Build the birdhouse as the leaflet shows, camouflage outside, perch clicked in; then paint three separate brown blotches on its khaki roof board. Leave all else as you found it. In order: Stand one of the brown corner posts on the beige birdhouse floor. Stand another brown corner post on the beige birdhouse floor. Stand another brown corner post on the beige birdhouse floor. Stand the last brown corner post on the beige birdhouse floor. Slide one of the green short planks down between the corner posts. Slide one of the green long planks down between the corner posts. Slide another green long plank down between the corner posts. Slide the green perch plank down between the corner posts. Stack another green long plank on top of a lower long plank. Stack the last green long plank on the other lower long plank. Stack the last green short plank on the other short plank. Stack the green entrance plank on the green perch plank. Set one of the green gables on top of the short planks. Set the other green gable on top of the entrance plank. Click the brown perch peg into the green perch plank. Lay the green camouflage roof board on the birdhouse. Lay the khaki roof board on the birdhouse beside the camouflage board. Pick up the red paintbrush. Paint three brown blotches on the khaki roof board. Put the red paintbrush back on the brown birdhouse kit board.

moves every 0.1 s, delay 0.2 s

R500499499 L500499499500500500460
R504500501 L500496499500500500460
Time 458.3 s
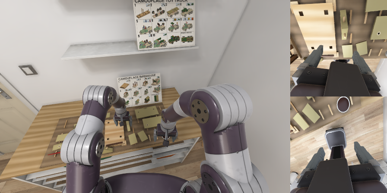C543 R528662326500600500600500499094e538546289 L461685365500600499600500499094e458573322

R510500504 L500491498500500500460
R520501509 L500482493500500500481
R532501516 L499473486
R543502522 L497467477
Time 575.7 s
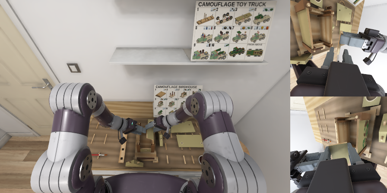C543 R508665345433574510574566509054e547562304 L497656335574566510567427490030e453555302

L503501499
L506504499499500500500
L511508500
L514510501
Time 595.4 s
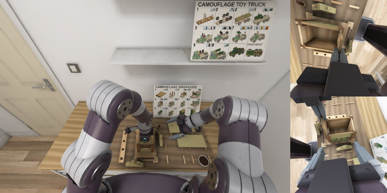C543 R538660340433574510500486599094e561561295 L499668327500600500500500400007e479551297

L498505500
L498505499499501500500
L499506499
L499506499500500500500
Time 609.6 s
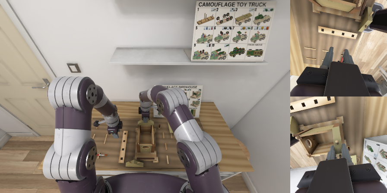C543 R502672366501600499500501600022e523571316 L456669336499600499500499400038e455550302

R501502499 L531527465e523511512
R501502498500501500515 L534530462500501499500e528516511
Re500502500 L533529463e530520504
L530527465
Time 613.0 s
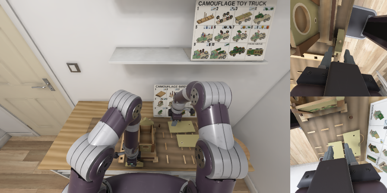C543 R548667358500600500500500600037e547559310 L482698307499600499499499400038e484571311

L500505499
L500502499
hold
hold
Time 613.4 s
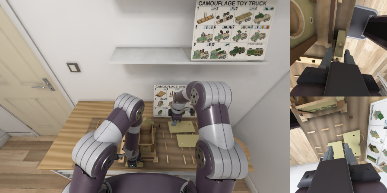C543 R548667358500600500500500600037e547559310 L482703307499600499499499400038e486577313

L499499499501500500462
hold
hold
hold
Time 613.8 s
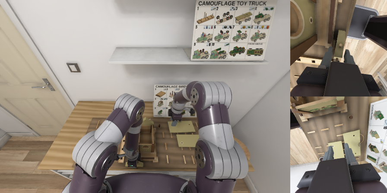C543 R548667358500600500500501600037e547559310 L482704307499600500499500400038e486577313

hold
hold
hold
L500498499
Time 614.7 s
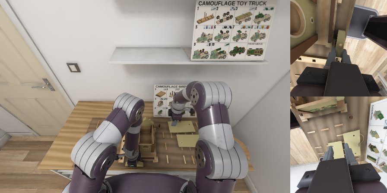C543 R548667358500600499500501600037e547559310 L482701307499600500499500400021e486575312

L511463512
L514461515
L515461517
L515461518
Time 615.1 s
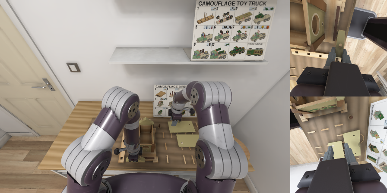C543 R548667358500600499500501600037e547559310 L485688310500600500499500400021e482561304

L516462518
L516464518
L517473519
L518483519500499500500
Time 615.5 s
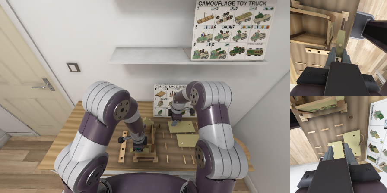C543 R548667358500600499500501600037e547559310 L492671318499600500499500400021e477550294

L515496517
L511504513
L507506507
L502505501
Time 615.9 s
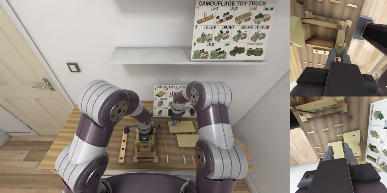C543 R548667358500600500500500600037e547559310 L499664326499600499500499400021e477549294

L500502499
hold
hold
hold
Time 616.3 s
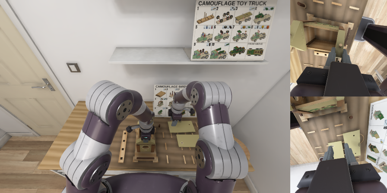C543 R548667358500600500500500600037e547559310 L500666328499600500500500400021e479551296

hold
hold
L498499499
hold
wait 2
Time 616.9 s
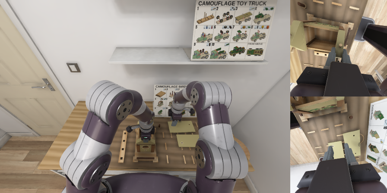C543 R548667358500600500500500600037e547559310 L500666328499600500500500400021e479551296

L499500499500500499500
L499501499
L499502499499500499500
L500503499
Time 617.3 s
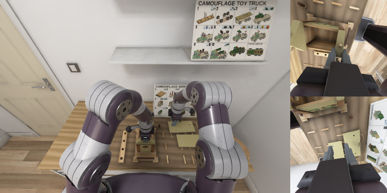C543 R548667358500600500500500600037e547559310 L500666328500600500500500400021e479551296

L500505499
L499506499500500499500
L499505499
L499504498
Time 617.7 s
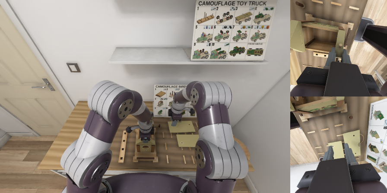C543 R548667358500600500500500600037e547559310 L500669328501600499500499400021e479552297

hold
L500501499
hold
hold
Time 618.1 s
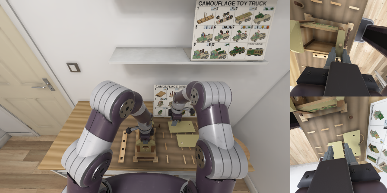C543 R548667358500600500500500600037e547559310 L500670328501600499500499400021e480553298

hold
R499501500500504501500 L499500499
R498503501501510502500 L499501499
R497507502501519504500 L499502499
R496510504500528506500 L500503499
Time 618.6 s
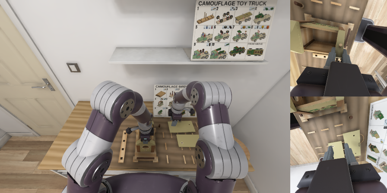C543 R548667358499600499503501600037e547559310 L500671328501600499500499400021e480553299

R496512506499535508500 L500504498
R495514507499539510500 L499504498500500499515
R494515507498540511500
R494515507496541511500 L499501500
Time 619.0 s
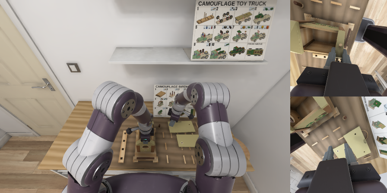C543 R547672360491600501541502591037e549562313 L500671328501600499500499400021e480554300

R495514507494541512500 L500492500
R495514507493540512500 L500484499500500500500
R495514507492540512500 L498476498
R495514507491540513500 L496470500
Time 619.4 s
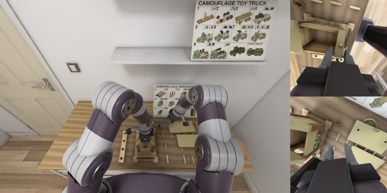C543 R545679363477597505584517551037e553568317 L500671328502600499500499400036e480553299

R494514507489539513500 L487473502
R494514507487538513494 L476481504
R494513508486538514500 L462493507500500501500
R495513508485538514500 L451504510
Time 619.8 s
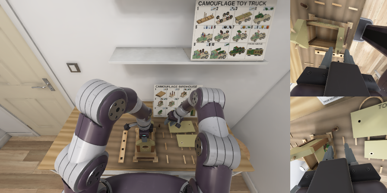C543 R543685366465593508594535499037e557575322 L499661328502600499500499400036e474547293

R495514507484537514500 L444510511
R495514507483536515500 L441513511
R495514507481535515500 L443513510501500502500
R495513507480534516500 L449512509
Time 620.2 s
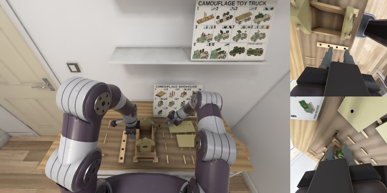C543 R541692370452587512563544436031e560583326 L479661333502600499500499400036e465546295

R495513507479533516500 L461509507
R496513506479531515500 L473506504
R496511505480527514500 L485503501
R497509504484521512500
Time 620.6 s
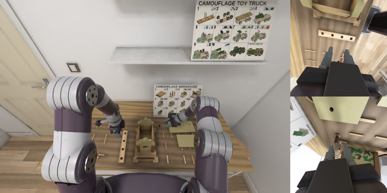C543 R539698374440578515512527405031e565594330 L458666337502600499500499400036e456549300

R498505503490514507500 L499500499
R499503501494508504500
hold
hold
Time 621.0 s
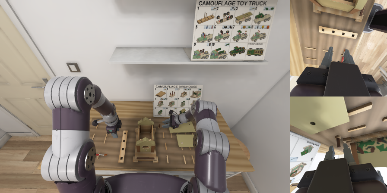C543 R537702376432572518477502403031e567601331 L454667337501600500500500400036e454549301

hold
hold
R498501499
R495505500500500500500
R491509501
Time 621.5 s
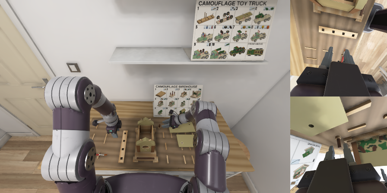C543 R537703376432571518475500403031e567602332 L454667337500600500500500400036e454549301

R489512502
R488512502
R490510501
R494506501
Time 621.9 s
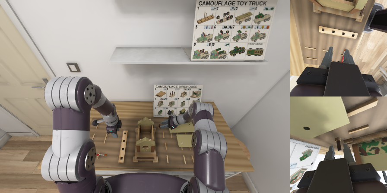C543 R535706377432571518475500403031e565606333 L454667337500600500500500400036e454549301

R497502500500500500470
hold
R499499499
hold
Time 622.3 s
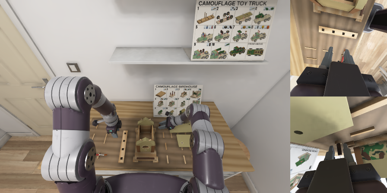C543 R531710378432571517475500403017e563609333 L454667337500600500500500400036e454549301

hold
R500496499
R500493499
R500487499
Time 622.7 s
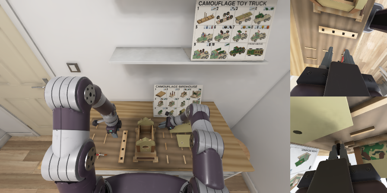C543 R531710378432571517475500403012e563609333 L454667337500600500500500400036e454549301

R500482498501499499500
R500479498504495496500
R500481496508489492500
R501488494512482487500
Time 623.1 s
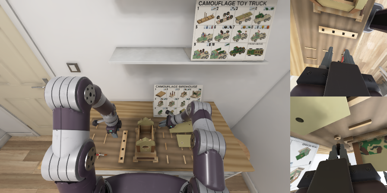C543 R531704378433572518476502403012e563604333 L454667337500600500500500400036e454549301

R501495493515476484500
R501499492517471481500
R502500491517469480500
R502500491515467480500
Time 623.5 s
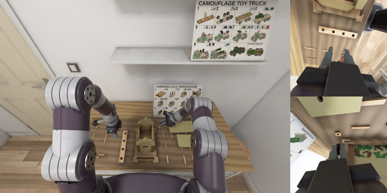C543 R532700376443581514508523403012e559595331 L454667337500600500500500400036e454549301

R502501491512465480500
R502500492511464480500
R502500492509464481500
R502500491507463482500
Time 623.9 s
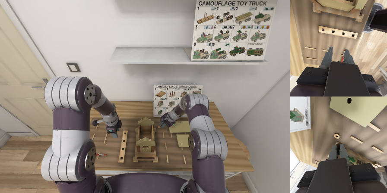C543 R533701372463592509561532427012e552589330 L454667337500600500500500400036e454549301

R503499491505463482500
R503499491502464483500
R503499492501466485500
R503500494500473488500
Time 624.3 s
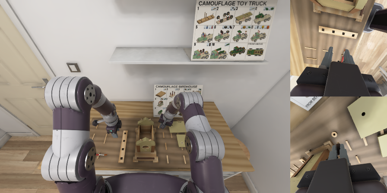C543 R534701369485599504595516474012e545585328 L455667337500600500500500400036e454549301

R502499496499481491500
R501499497499489495500
hold
R501500499500499499500
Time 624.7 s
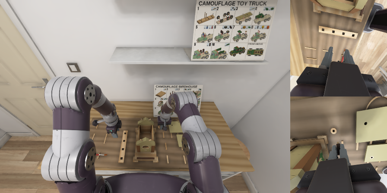C543 R535701367499600500599501510012e539585328 L455667337500600500500500400036e454549301

hold
R500499499
hold
hold
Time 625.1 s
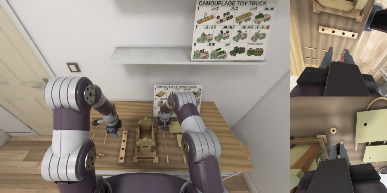C543 R535701367501600500599499512012e538585328 L455667337500600500500500400036e454549301

hold
hold
L501499499
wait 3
B496500500
B483499502
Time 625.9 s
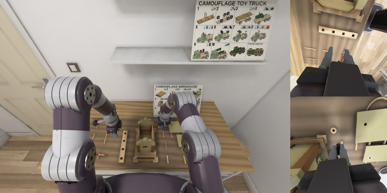C543 R535701367501600500599499512012e538585328 L455667337500600500500500400036e454549301

B467497504
B457496504
B455496504
B461497504
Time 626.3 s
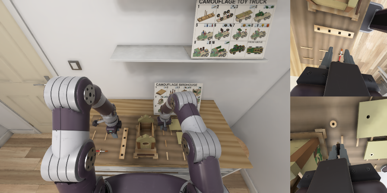C544 R535701365501600500599499512012e539584327 L455667335500600499500499400036e454549300

B475498503
hold
hold
hold
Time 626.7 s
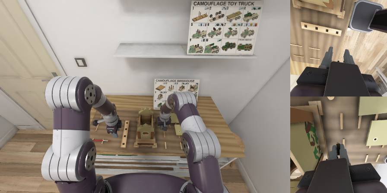C543 R535700369500600501599499512012e538585332 L455666339500600500500500400036e454550305

hold
hold
hold
hold
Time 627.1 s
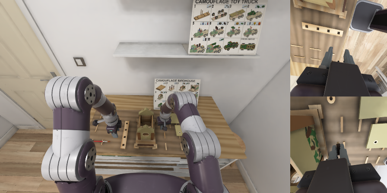C543 R535701366501600500599500512012e538585327 L455667337500600499500499400036e454550300

hold
R501500495503500501500
R502500487508500501500
R504499476516500502500
